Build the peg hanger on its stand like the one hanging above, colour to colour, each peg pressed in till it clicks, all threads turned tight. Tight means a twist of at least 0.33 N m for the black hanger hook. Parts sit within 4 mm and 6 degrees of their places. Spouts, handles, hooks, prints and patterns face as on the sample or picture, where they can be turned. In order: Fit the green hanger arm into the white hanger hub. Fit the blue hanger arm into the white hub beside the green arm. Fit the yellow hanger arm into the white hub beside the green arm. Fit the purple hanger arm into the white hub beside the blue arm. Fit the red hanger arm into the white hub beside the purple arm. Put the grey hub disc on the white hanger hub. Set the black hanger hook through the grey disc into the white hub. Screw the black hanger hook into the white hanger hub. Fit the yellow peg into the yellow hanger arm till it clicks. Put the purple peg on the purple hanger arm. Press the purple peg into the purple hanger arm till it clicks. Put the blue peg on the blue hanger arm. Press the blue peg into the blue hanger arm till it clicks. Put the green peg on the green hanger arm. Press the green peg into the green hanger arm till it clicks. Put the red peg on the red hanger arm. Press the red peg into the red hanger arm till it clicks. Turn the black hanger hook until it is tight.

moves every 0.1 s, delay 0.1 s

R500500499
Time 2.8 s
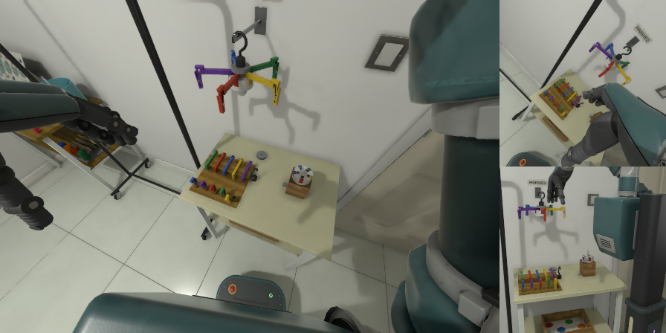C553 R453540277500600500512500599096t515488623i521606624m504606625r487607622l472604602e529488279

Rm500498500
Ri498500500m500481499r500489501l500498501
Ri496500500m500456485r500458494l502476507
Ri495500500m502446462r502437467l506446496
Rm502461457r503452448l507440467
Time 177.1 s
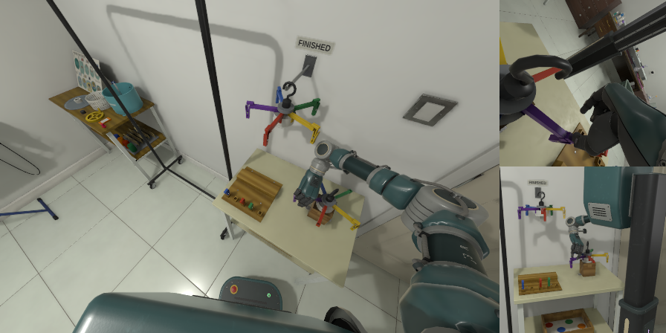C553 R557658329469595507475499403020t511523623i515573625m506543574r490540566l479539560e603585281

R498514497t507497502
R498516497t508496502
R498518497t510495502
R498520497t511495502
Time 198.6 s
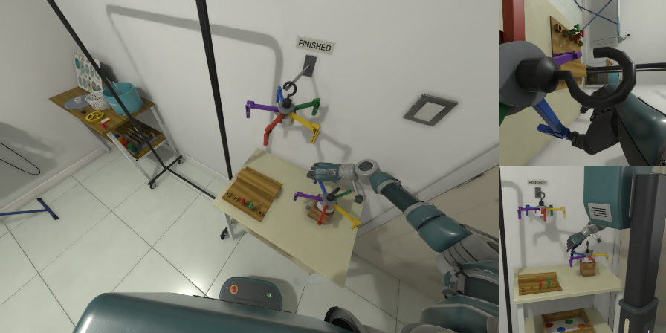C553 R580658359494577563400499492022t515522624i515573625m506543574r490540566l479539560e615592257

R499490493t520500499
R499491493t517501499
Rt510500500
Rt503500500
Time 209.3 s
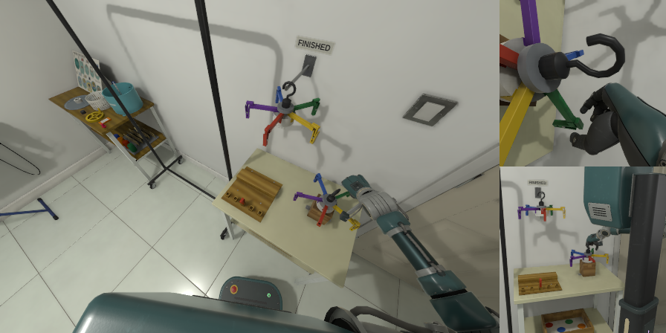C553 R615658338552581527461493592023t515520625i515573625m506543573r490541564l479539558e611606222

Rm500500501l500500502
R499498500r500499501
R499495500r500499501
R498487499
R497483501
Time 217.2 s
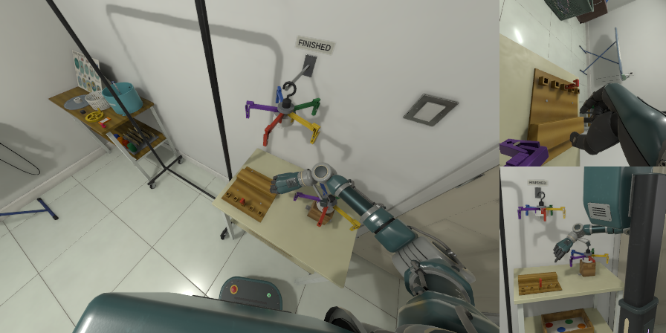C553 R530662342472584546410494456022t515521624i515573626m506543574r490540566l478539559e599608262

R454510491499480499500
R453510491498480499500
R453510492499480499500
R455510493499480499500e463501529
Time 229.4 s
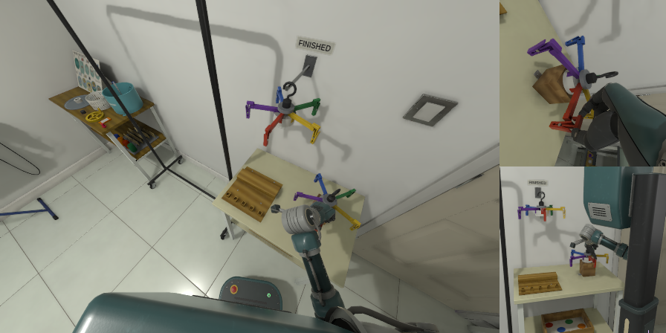C553 R571656301543587477556495583012t515528625i515564625m507546563r490543556l478542551e559636215

R501503501500500501500
R500502500
R499502499
R499503499
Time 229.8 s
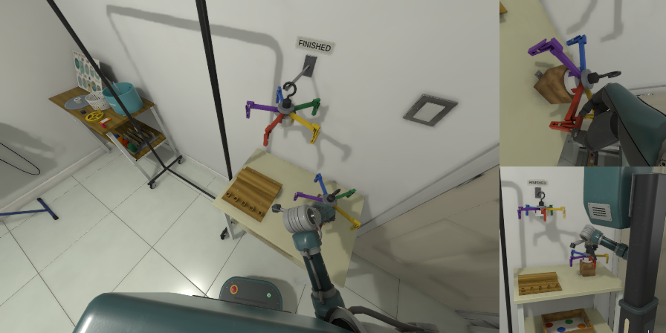C553 R572657302542588476556495583012t515528625i515564625m507546563r490543556l478542551e559636214

R499504499
R499505500
R499505500
R499499500
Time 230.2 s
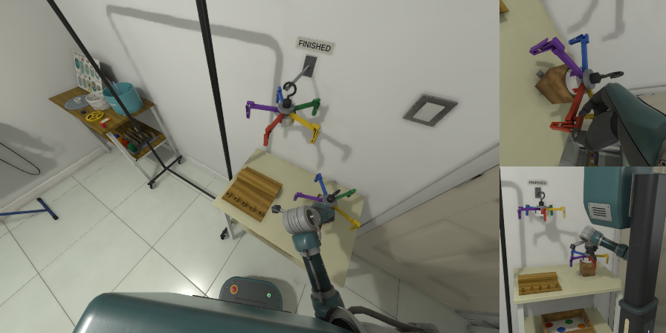C553 R572659302542588477556495583012t514528625i515563625m507546563r490543556l478542551e559636214

hold
hold
hold
hold
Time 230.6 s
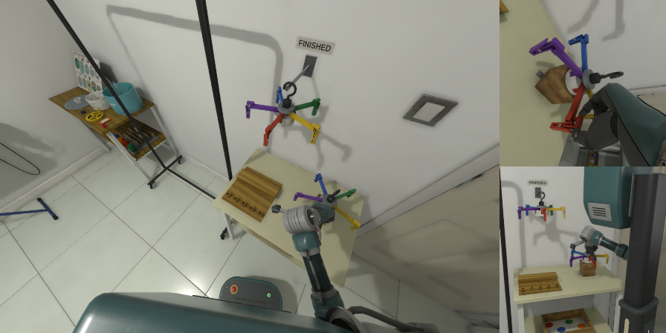C553 R572658302542588477556495583012t515528625i515564625m507546563r490543556l478542551e559636214

hold
R499497500
R499494499
R499492498500499500500
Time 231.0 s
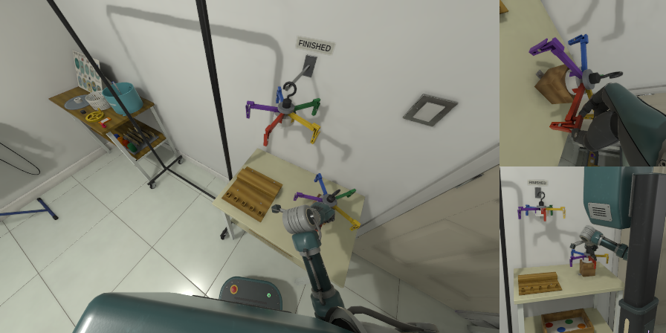C553 R572657302542588477556495583012t515528625i515564625m507546563r490543556l478542551e559636214

R498493497
hold
hold
hold
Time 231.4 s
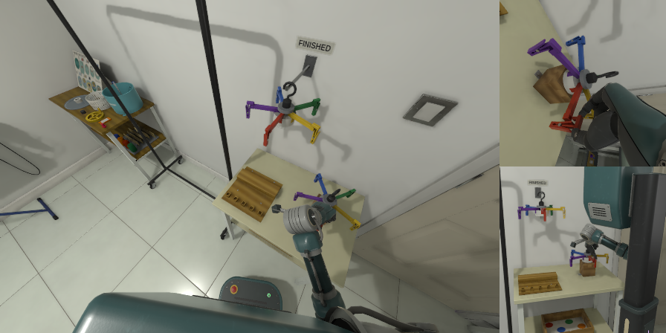C553 R571655301542588477555495583012t515528625i515564625m507546563r490543556l478542551e559636214

R499500500500500501500
R500502501
R501503501500499501500
R500503501
R500503500
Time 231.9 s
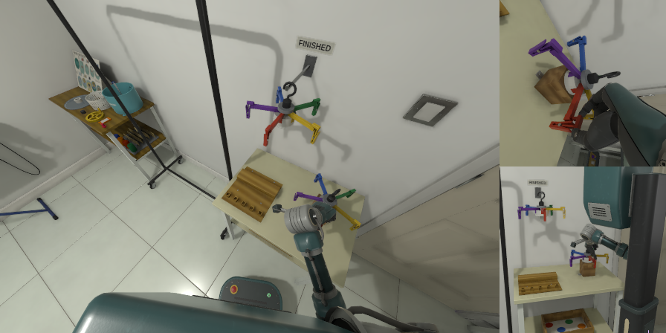C553 R572656302541588477555496584012t515528625i515564625m507546563r490543556l478542551e560636214

R499503499
R499503499
R499504499
R499505500t500513496i501491497
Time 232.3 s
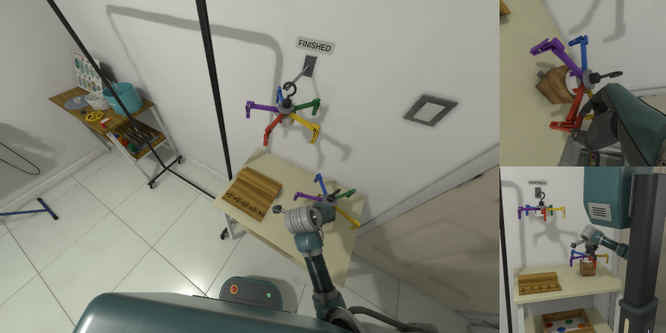C553 R572658302541588477555496584012t515528625i515564625m507546563r490543556l478542551e560636214

R499505500
hold
R499501499
Rt502511497
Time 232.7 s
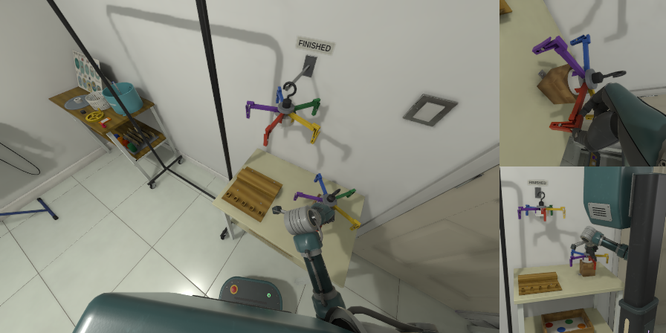C553 R572659302541588477555496584011t514529624i515565625m507546563r490543556l478542551e560636213

hold
hold
Rt501505499i501495499
Rt499500500i500501500
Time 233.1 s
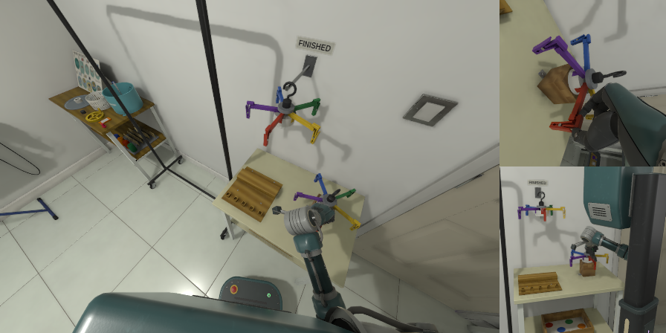C553 R572659302541588477555496584012t515528624i515565625m507546563r490543556l478542551e560636213

Rt499499500
Rt500499500i500502500
Rt500498500i500502500
Rt500497500i500504500
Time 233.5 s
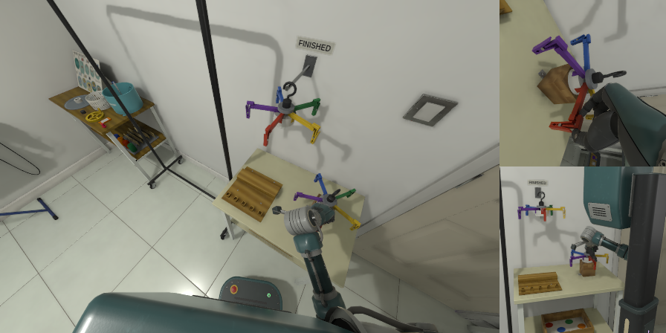C553 R572659302541588477555496584015t514526624i515567625m507546563r490543556l478542551e560636213

Rt500494500i500507500m500499505r500498503l500499501
Rt501495500i500507500m500499506r500498506l501498505
Ri500506500m500500506r500498506l500499504
Rm499500506r500500502l500499502
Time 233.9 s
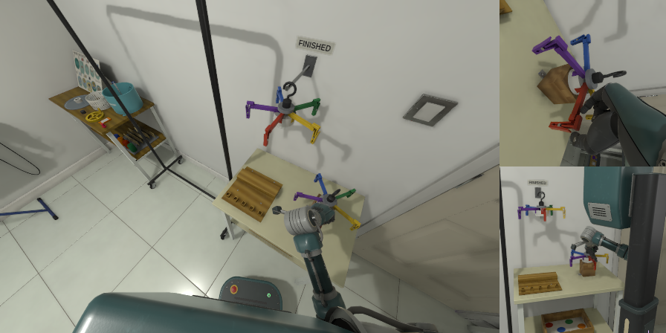C553 R572659302541588477555496584024t515521624i515574625m507545568r490540561l478540555e560636213

R499499500m499499505r500500502l500500502
R499498500m500499504r500500502
R499493500i500500501
R499485499i500498500m500500501r500500502l501500502
